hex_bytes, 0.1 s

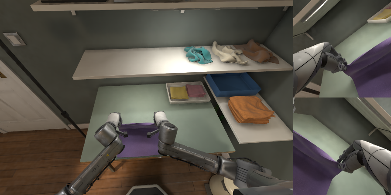R 64 717 402, -3 97 23, -11 -23 97, 0, tips 17 42 134, 25 58 136, 6 57 135, -11 52 131. L -172 714 393, 0 97 23, 3 23 -97, 0, tips 17 -42 136, 27 -57 136, 7 -56 136, -11 -51 131. Base. Camera 1622, 0 76 65, 100 0 0

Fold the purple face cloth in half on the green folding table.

80779C7D278D8057EEFFF80080080080080080080080080080080080080286E7D286E80580DFFF800800800800800800800800800800800800800800800
